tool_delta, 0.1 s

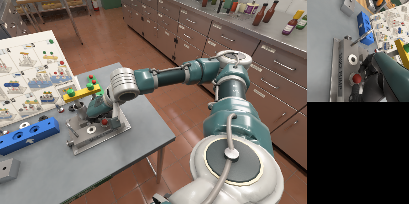R -183 450 294, 0 99 13, -100 0 -1, 16, tips 17 25 106, 18 69 108, 6 44 67, -10 42 59, -22 40 54. Base. Head -47 49. Camera 1348, 0 75 66, 100 0 0

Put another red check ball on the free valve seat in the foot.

R500500500500500500501t500499500i500501500m500500506r501497504l501498503
